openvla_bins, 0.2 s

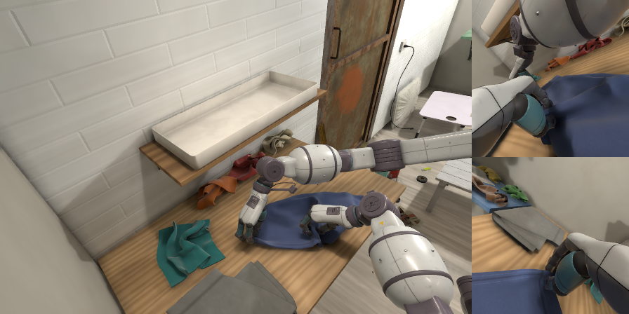R 58 283 941, 1 85 53, -67 39 -63, 13, tips 21 41 153, 30 74 155, 6 75 155. L 280 262 927, -12 72 68, 93 32 -18, 2, tips 22 -50 151, 30 -73 154, 6 -73 153. Base. Camera 844, -11 -78 -61

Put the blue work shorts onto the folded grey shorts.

131 118 122 127 130 145 34 128 128 128 128 129 128 128 129 128 128 128 128 128 128 128 0 128 128 128 128 128 128 128 128 128 128 128 128
